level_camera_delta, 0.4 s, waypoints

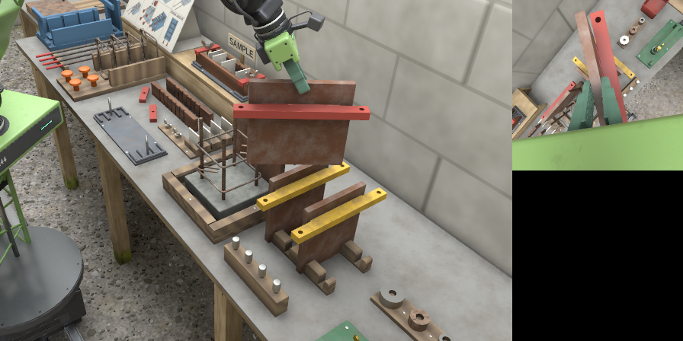R 121 496 918, 50 87 1, 3 0 -100, 14. Base. Camera 950, 3 61 79, 100 -5 0

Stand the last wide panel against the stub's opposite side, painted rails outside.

R395499560500551500486 B500500500
